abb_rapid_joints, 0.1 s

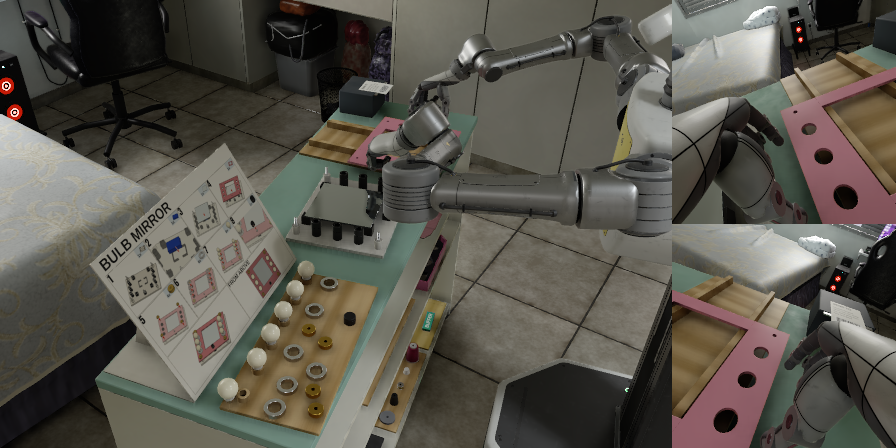R joints 26 87 -37 113 69 -41 52, 616 -451 868, 3 31 -95, 100 -10 0, 53, tips 11 3 134, 16 98 135, 7 47 80, -11 43 71. L joints 82 27 -86 104 40 -68 113, 636 -140 870, 0 -31 -95, -100 2 0, 54, tips 11 -3 134, 16 -99 136, 7 -47 80, -11 -43 71. Torso joints 628. Base. Camera 243 1255 1740, 29 -76 -59, -93 -36 -1
T_ROB_R: MoveAbsJ [26.5,86.8,-36.8,112.8,68.6,-41.2,52.3], vmax, fine, tool0;
T_ROB_R: g_MoveTo 53.2;
T_ROB_R: Set_thumb [10.8,3.4,134.1];
T_ROB_R: Set_index [16.3,98.5,135.4];
T_ROB_R: Set_middle [6.6,47.1,80.1];
T_ROB_R: Set_ring [-10.6,43.3,71.3];
T_ROB_L: MoveAbsJ [82.1,26.7,-86.1,104.3,39.7,-67.8,112.5], vmax, fine, tool0;
T_ROB_L: g_MoveTo 53.6;
T_ROB_L: Set_thumb [10.8,-3.1,134.1];
T_ROB_L: Set_index [16.4,-98.7,135.8];
T_ROB_L: Set_middle [7.0,-47.3,80.2];
T_ROB_L: Set_ring [-10.8,-43.0,71.2];
Set_torso [627.6];
Set_base [0.0,0.0,0.0];

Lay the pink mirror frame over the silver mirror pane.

T_ROB_R: MoveAbsJ [25.4,85.4,-37.1,112.4,66.1,-40.4,53.4], vmax, fine, tool0;
T_ROB_R: g_MoveTo 53.1;
T_ROB_R: Set_thumb [11.1,3.3,134.1];
T_ROB_R: Set_index [16.4,98.9,135.3];
T_ROB_R: Set_middle [6.6,47.1,80.2];
T_ROB_R: Set_ring [-10.7,43.5,70.6];
T_ROB_L: MoveAbsJ [80.8,25.5,-86.7,103.0,38.0,-67.4,112.8], vmax, fine, tool0;
T_ROB_L: g_MoveTo 53.3;
T_ROB_L: Set_thumb [11.5,-3.3,134.1];
T_ROB_L: Set_index [16.5,-98.0,135.8];
T_ROB_L: Set_middle [7.0,-47.3,80.3];
T_ROB_L: Set_ring [-10.7,-43.0,71.3];
Set_base [0.0,0.1,0.0];
